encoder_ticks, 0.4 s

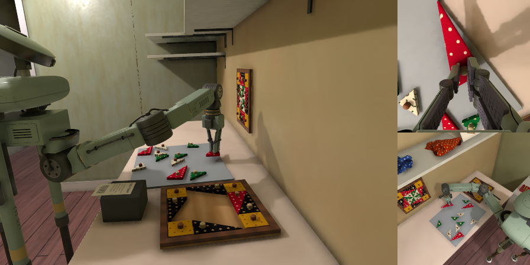R joints 17 109 -85 72 -73 101 3, 776 216 67, 0 0 -100, 82 -58 0, 11. Torso joints 519. Base. Camera 668 -890 426, 4 97 -25, 100 -5 -4
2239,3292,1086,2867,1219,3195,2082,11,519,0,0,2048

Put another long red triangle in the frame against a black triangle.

2334,3299,1133,2910,1225,3226,1870,8,519,0,0,2048
